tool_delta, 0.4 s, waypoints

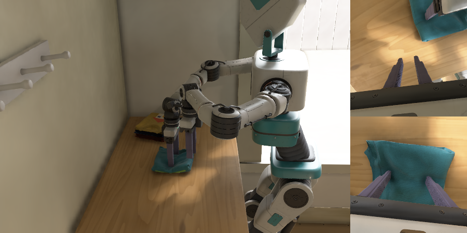R -42 867 1504, 0 100 0, -21 0 -98, 100. L 34 745 1327, 0 100 0, 32 0 95, 32. Base. Camera 887, -2 40 92, 100 4 0

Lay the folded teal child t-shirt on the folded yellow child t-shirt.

R493504503500500525501 L499499501500500509500
